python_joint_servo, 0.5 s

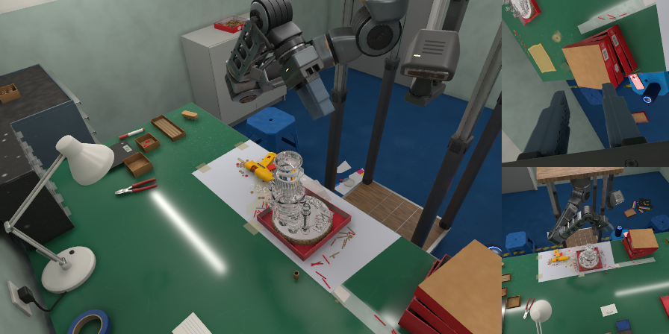R joints 44 67 -47 130 104 -96 -82, 684 130 560, 2 66 -75, -26 -72 -64, 36. Torso joints 476. Camera 1151 501 930, -44 -61 -66, -76 65 -9
arm.servo_j([0.770, 1.173, -0.821, 2.261, 1.817, -1.676, -1.430])
arm.gripper.move(0.036)
torso.move(0.476)

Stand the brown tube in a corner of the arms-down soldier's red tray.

arm.servo_j([0.931, 0.640, -0.875, 2.373, 1.417, -1.547, -1.882])
torso.move(0.475)
